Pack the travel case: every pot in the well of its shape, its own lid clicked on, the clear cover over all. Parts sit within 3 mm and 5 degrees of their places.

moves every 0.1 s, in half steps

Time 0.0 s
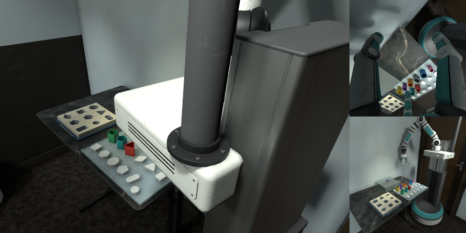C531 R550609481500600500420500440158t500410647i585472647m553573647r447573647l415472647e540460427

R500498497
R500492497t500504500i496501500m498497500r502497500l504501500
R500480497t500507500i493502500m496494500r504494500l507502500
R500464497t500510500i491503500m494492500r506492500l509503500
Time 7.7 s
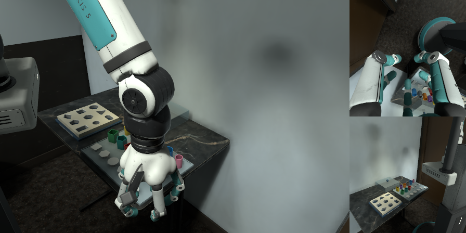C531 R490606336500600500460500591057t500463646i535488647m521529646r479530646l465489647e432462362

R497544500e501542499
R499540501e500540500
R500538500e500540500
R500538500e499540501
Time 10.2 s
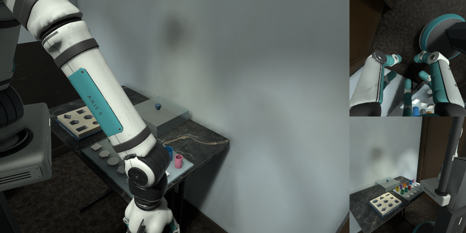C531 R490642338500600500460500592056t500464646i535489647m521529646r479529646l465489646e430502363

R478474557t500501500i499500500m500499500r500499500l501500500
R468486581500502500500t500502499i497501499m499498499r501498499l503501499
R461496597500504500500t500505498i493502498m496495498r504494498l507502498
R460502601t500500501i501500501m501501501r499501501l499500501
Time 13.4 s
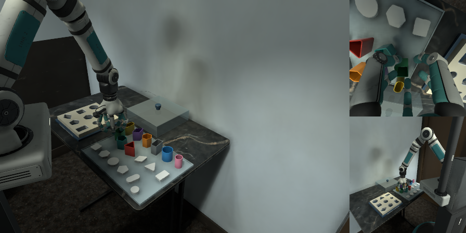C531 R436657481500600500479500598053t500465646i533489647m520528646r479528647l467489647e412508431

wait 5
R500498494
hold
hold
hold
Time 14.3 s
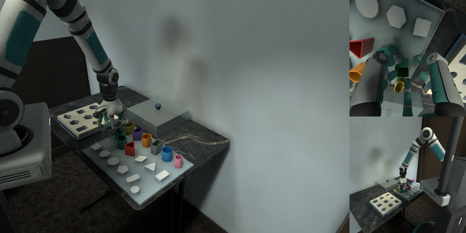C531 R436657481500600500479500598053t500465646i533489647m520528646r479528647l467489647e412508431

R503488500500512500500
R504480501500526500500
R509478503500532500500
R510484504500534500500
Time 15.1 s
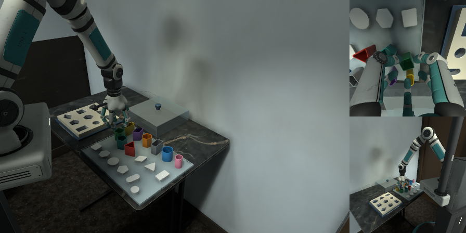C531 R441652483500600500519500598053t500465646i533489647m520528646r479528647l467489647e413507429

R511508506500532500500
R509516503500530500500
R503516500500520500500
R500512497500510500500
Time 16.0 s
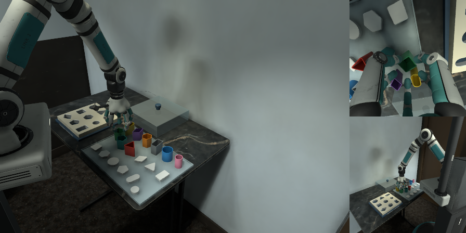C531 R443656484499600500540500592053t500465646i533489647m520528646r479528647l467489647e415510432

R500508497501508499500t500501499i498501499m499499499r502498499l502501499
R500516500501512499500t500504499i493502498m496495498r504494498l507502498
R499524499500510500500t500501500i498500500m500499500r501499500l501500500
R499526499t500503500i495501499m498497499r503497499l504501499
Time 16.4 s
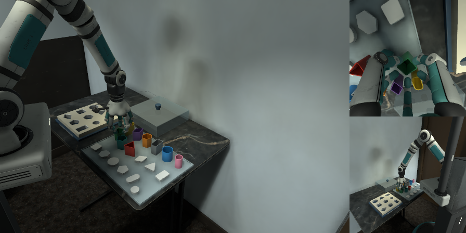C531 R443660485500600500546500589047t500468646i529490646m519525645r482525646l471490646e416512434

R500522497t500499501i501500501m501501501r500501501l499500501
R500514497t500503501i498501501m499498501r502498501l503501501
Rt500504501i497501501m499498501r502498501l503501501
Rt500505500i496501500m498497500r502496500l504501500
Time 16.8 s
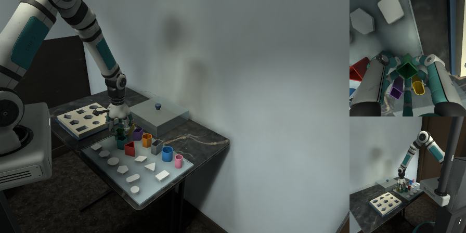C531 R443663485500600500546500589043t500471647i527491647m518524646r483524647l473491647e417514436

Rt500506500i495502500m497497500r503496500l505502500
Rt500501500i499500500m497497501r500499500l505502500
Rm497497500l500500499
R499496499t500505498i493502497m498496498r504494497l505501498
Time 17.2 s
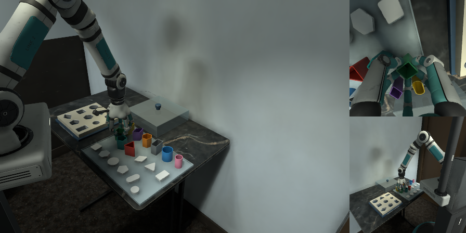C531 R443663485500600500546500589040t500471647i527491647m516522647r483523647l474492647e417514436

R499476499t500510496i488504495m496493495r507490495l510503495
R499452499r507490495
R497436497501502499500i489503495m496493496
R494432500l510502496
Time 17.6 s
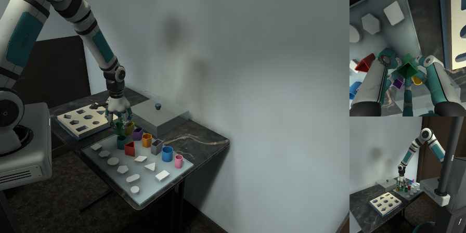C531 R442653485500600501546499589038t500473647i525492647m515522646r485523647l476493646e415509432

R480442514500504500500t500509496i488503495m496492497r506490495
R462458530499508501500r506489495
R443474547500510500500t500510496i487503494m495491496l511503495
R427484560500512500500
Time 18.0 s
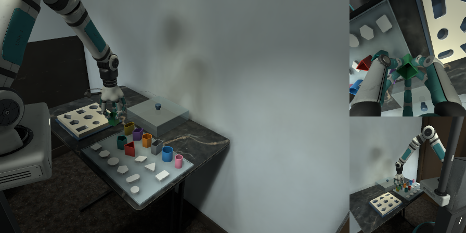C531 R433645493501600500551499586038t500473647i525492647m515521646r484522647l476493646e409506429

R419492563500512500500r507488495l512503495
R417494565500512500500t500511495i486503494m495490495r507488494l513503494
R419494566501512501500r508487494
R419496566501512501500
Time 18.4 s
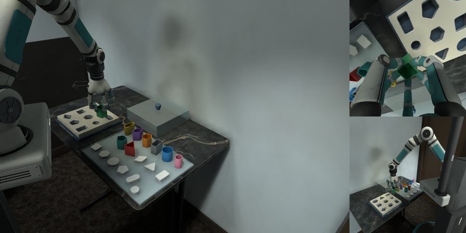C531 R416644507501600500559500581037t500473647i525492647m515521646r485522647l476493646e401508436

R419496566501512501500i485504493
R419496563501512501500m495490495
R420494564501512501500
R420496564500512500500
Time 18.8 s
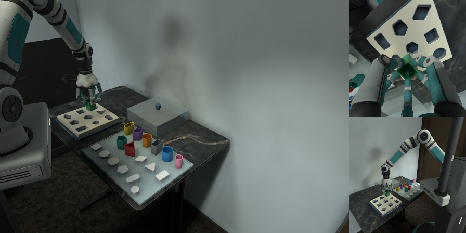C531 R398644522500600500566500575037t500473647i525492647m515521646r485522647l476493646e393514443

R421502563500512500500
R424508560501512501500
R437520550501510501500
R452532537501508501500
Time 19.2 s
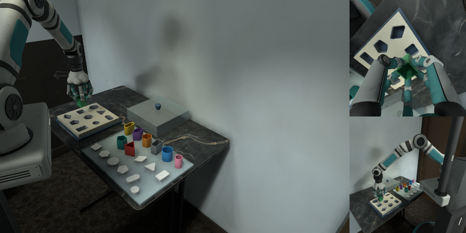C531 R383647534501600499572500569037t500473647i525492647m515521646r485522647l476493646e386522451

R473538521501506501500
R487536510501504501500
R496528501i485503493r507487494
R499518499503502500500
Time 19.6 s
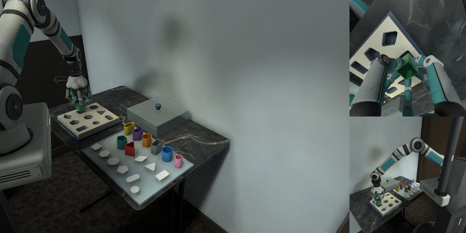C531 R381655536500600500574500567037t500473647i525492647m515521646r485522647l476493646e385528456

R500508497
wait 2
R500498497
R500502497499500501500
R499504496m496489495r506487494l514502494
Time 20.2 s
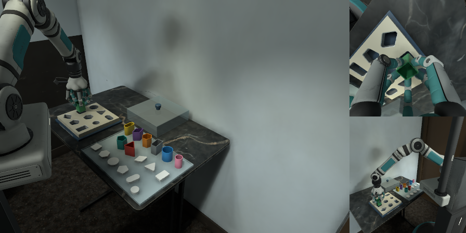C531 R381656536500600500574500567037t500473647i525492647m515521646r485522647l476493646e385529456

R499506496
R499508496
R499508499
R500508500
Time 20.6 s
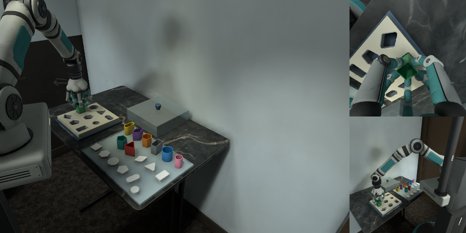C531 R380658536499600500574501567037t500473647i525492647m515521646r484522647l476492646e385530457

R500508497
R500508497
R500506497
R500506497
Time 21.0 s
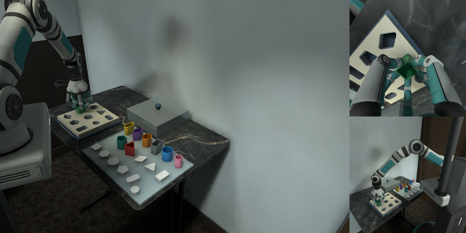C531 R380660536499600500574501567037t500473647i525492647m515521646r484522647l476492646e385531457

R500508497
R500508497
R501508499
R501506499
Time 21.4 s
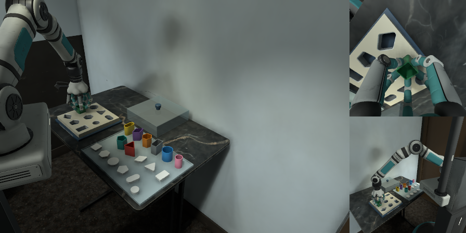C531 R381662536499600500574501567037t500473647i525492647m515521646r484522647l476492646e385533458

R500504497
hold
Rm497490495
hold
Rt500509496i489502495m498492497r504490496l510502495
R499498499t500503499i496501499m499497499r502497499l504501499
Rt500499500i501500500m500501500r500501500l499500500
hold
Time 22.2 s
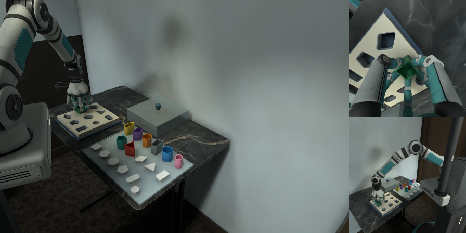C531 R381662536499600500574501567039t500472647i526492647m516522646r484523647l475492647e385533458

R500498497t500499500m501500500r499500500
Ri501500500m501500500r499500500l499499500
R500494497t500497500i503499500m502502500r498502500l497499500
R500476497499498499500t500495500i505498500m504505500r496504500l494497500
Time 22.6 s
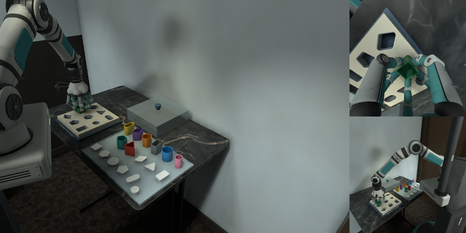C531 R381662536499600500574501567042t500470647i528492647m516523646r483524647l473492647e385533458

R501456496t500496500r497503500l495498500
R513450484500496500500t500499500i502499500m502502501r499501500l497499500
R529456470500492500500t500501499
R549468450500486500500
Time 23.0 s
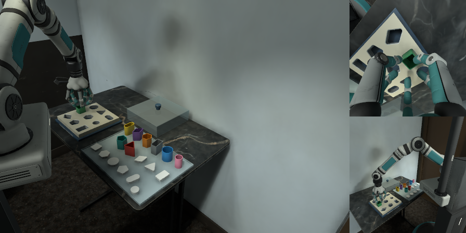C531 R384653533500600499572501570050t500467647i531490647m520527647r481527647l469490647e386526454

R564478434500484500500i499500500m499499500l501500500
R574486424500484500500
R576492423501482499500
R576496423500482500500
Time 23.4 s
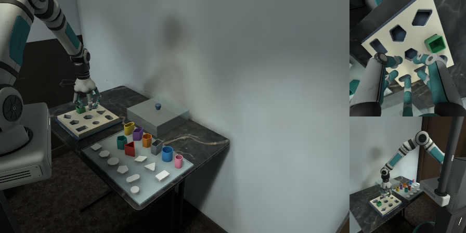C531 R398650518500600500562500578049t500468646i531490647m519526647r481526647l470490647e393516445

R576496423500484500500
R577496421500484500500
R576496420499482499500
R574496421499482499500
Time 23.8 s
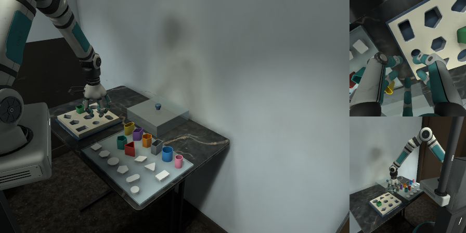C531 R415650502500600500552500585049t500468646i531490647m519526647r481526647l470490647e401509437

R574494424499482499500
R576494423499482499500
R574496421500482500500
R573498423500484500500
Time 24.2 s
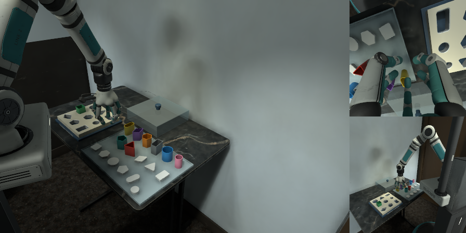C531 R431649485499600500540500592049t500468646i531490647m519526647r481526647l470490647e408505429

R570500429499484499500
R560506436499486499500
R550512446500488497500
R535522461500490497500
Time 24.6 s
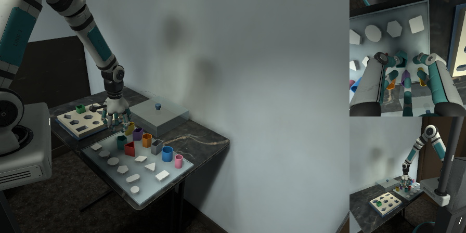C531 R445651472500600500530500595049t500468646i531490647m519526647r481526647l470490647e414504423

R521528476499492499500
R508524489
R501516496
R499508499
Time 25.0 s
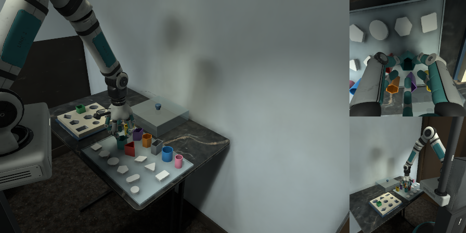C531 R447656469500600500526500596049t500468646i531490647m519526647r481526647l470490647e418506425

hold
hold
R500498497
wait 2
R497506497
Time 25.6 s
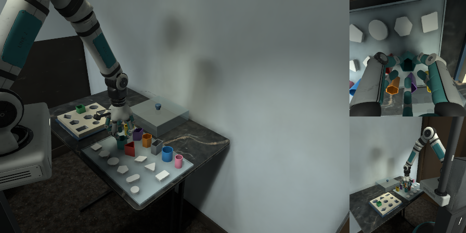C531 R448657469500600500527500596049t500468646i531490647m519526647r481526647l470490647e418506426

R497516497501500501500
R500524497
R500526497t500501500i498501500m499498500r502498500l502501500
R500520497t500504500i494502500m497496500r503495500l505502500
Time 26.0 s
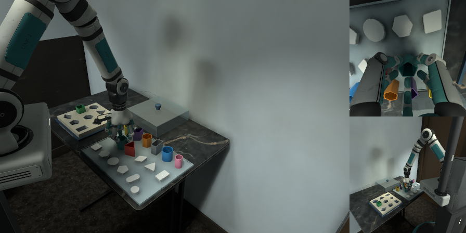C531 R447662469500600500527500596047t500468646i530491647m518525647r482525647l471490647e420509428

R499512499t500504500m497496500r503495500
R499504499t500504500i494502500m497496500r503495500l505502500
Rt500504500i494502500m497496500r504495500l505502500
Rt500504500i499500499m497495499r501499499l500500499
R500496497t500501499i496501498m498497498r503497498l503501498
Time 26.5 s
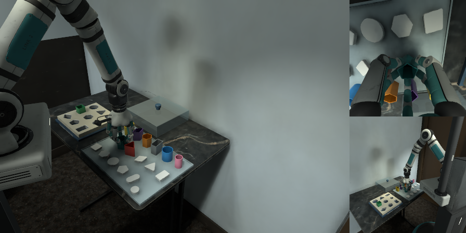C531 R447663469500600500527500596037t500473647i525492648m515521647r484521648l474492647e421510429

R496480499t500504498i490503495m495493496r506492495l509503496
R487460504500504500500t500508496i485505493m492490494r509488493l514505494
R466454517500510500500t500510496i484506492m491489493r510487493l515505493
R442462530500514500500
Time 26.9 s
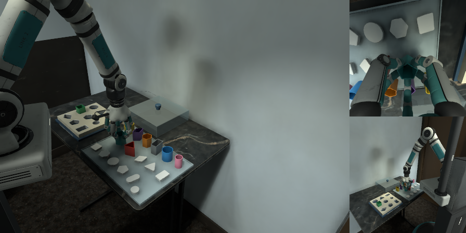C531 R444657471500600500530500595035t500474646i524492647m515520646r485520646l475492646e416506426

R421474543500516500500m492489494
R411482550500518500500i485505493
R407484555500518500500r509488493
R406486553500518500500
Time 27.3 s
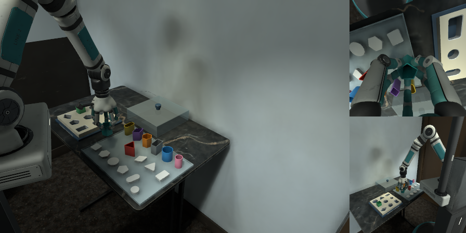C531 R426652482501600500542500591035t500474646i524492647m515520646r485520647l475492646e406505429

R406488553501518501500
R407488552501520501500
R409488553501520501500
R406488553501518501500
